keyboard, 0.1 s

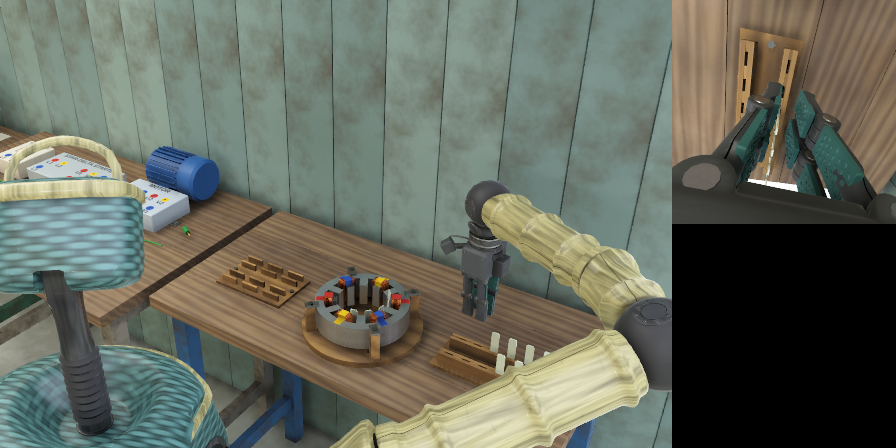R 273 876 1196, 0 100 1, 65 -1 76, 16. Camera 1007, 0 50 87, 100 1 0

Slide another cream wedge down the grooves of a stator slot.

> d5 f9 s4 q2
